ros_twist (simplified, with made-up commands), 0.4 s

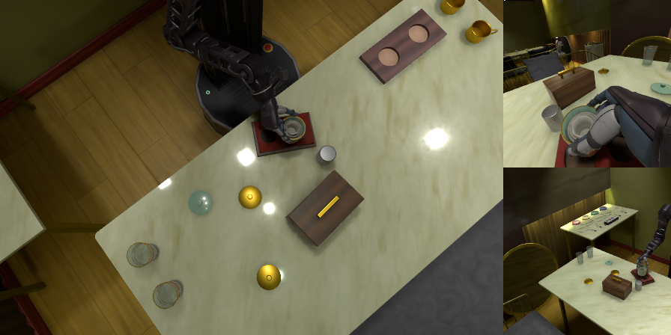R 414 -152 114, 58 47 -66, 60 -80 -3, 47, tips 12 -1 105, 13 79 107, 5 38 53, -9 36 47, -18 35 43. Base. Camera 581 -416 1043, -15 11 -98, 62 78 -1

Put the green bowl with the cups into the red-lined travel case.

twist: {linear: {x: -0.002, y: 0.045, z: -0.022}, angular: {x: 0.00, y: 0.00, z: 0.13}}
gripper: {position: 0.032}
thumb: {thumb_x: 0.000, thumb_y: 0.000, thumb_z: 0.000}
index: {index_x: 0.000, index_y: 0.000, index_z: 0.000}
middle: {middle_x: 0.000, middle_y: 0.000, middle_z: 0.000}
ring: {ring_x: 0.000, ring_y: 0.000, ring_z: 0.000}
little: {little_x: 0.000, little_y: 0.000, little_z: 0.000}
cmd_vel: {linear: {x: 0.000, y: 0.000}, angular: {z: 0.000}}
